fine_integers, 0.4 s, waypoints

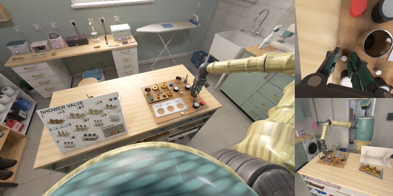R 660 -612 899, -1 0 -100, 8 100 0, 34. Base. Head -16 50. Camera 124 -23 1614, 61 -17 -77, -27 -96 0
65955,-61211,89851,-1258,-31314,4,3420,0,0,0,-2771,8771

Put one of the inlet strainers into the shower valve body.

65919,-61235,89912,-1262,-31293,-12,1020,-1,0,-2,-2768,8770
